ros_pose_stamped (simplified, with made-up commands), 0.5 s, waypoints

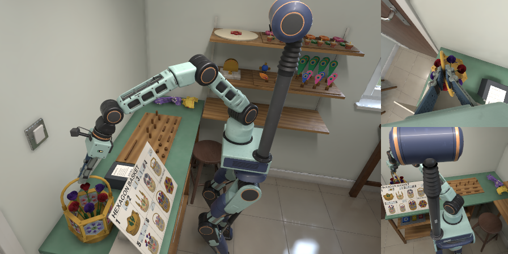R 601 458 295, 39 28 -88, 57 -82 -1, 8. Base. Camera 149 1045 970, 10 -83 -55, -99 -15 6
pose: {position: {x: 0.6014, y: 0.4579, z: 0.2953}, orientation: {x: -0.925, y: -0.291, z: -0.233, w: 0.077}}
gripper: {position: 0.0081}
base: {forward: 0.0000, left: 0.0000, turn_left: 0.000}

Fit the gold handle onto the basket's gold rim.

pose: {position: {x: 0.6011, y: 0.4581, z: 0.2822}, orientation: {x: -0.925, y: -0.291, z: -0.233, w: 0.077}}
gripper: {position: 0.0002}
base: {forward: 0.0000, left: 0.0001, turn_left: 0.000}
